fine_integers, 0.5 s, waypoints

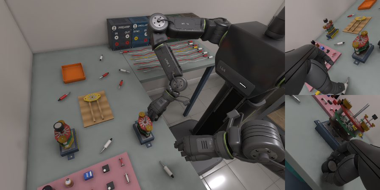R 454 -55 15, 6 -2 -100, 98 17 6, 26, tips 13 20 104, 19 59 106, 3 58 106, -10 51 102, -24 53 91. L 498 169 182, -10 -22 -97, -90 43 0, 30, tips 12 -10 104, 12 -69 106, 5 -37 63, -8 -34 56, -18 -33 50. Base. Camera 741 267 619, -35 -58 -73, -90 42 9
45432,-5453,1503,19853,23560,370,2595,1304,2010,10441,1882,5948,10580,280,5782,10572,-1035,5148,10230,-2358,5328,9144,49800,16856,18152,15706,-24753,1981,2999,1224,-997,10438,1247,-6856,10555,509,-3654,6264,-847,-3387,5556,-1823,-3295,4960,0,0,0

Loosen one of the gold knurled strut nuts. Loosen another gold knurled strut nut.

45463,-5467,3794,19845,23556,370,4653,1299,960,10441,1784,6893,10582,280,6878,10572,-1040,6939,10249,-2271,6951,9174,50140,15804,17723,15767,-24900,2107,3027,1238,-968,10438,1250,-6878,10556,508,-3638,6318,-851,-3396,5487,-1805,-3293,4949,1,0,0
